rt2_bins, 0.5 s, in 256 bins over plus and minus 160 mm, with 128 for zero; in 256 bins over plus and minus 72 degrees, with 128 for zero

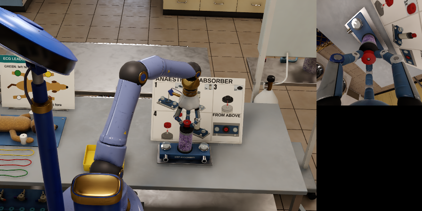R 470 -297 191, 0 -1 -100, 42 -91 0, 28, tips 0 -24 145, 18 11 147, -18 10 147. Base. Camera -1065 -146 1391, 81 -1 -59, 1 -100 3

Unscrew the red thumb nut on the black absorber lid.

0 128 128 128 128 128 234 231 128 128 128 128 128 128 129 129 128 128 128 128
